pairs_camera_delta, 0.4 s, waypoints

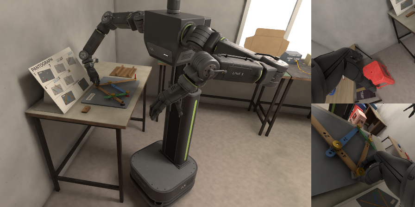R -423 -142 1439, -6 85 53, 64 44 -64, 16, tips 7 26 104, 20 55 105, 5 55 105, -8 34 48, -18 34 43. L 37 34 687, -6 85 52, 99 -4 17, 81, tips 13 10 103, 18 -89 104, 3 -90 105, -11 -90 102, -24 -88 86. Base. Camera 699, 6 -85 -52

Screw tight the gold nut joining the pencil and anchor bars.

R: position x=+2 y=-1 z=+1 rotation rx=+1.3 ry=-24.3 rz=-14.9 grip=+4 thumb thumb_x=+0 thumb_y=-3 thumb_z=+0 index index_x=+0 index_y=+3 index_z=+0 middle middle_x=+0 middle_y=+3 middle_z=+0 ring ring_x=+0 ring_y=-1 ring_z=+1 little little_x=+0 little_y=-1 little_z=+1 | L: position x=+1 y=+0 z=+0 rotation rx=-0.3 ry=+0.0 rz=+0.0 | base forward=+0 left=+0 turn_left=+0.0
